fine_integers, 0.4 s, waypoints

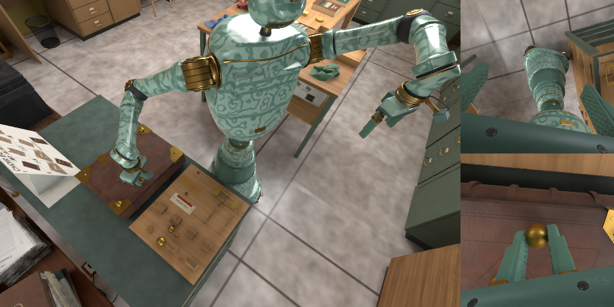R 128 -549 119, 1 1 -100, 74 -68 0, 25. L 444 194 507, 0 0 -100, 0 -100 0, 110. Base. Camera 638 -447 1008, -46 29 -84, 41 91 8
12769,-54917,11872,-28728,-12586,-152,2460,44426,19402,50744,31378,0,76,11000,0,0,0

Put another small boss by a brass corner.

5744,-63996,13250,-23619,-20692,-29,0,44483,19414,50750,31411,10,-5,11000,-2,-12,9
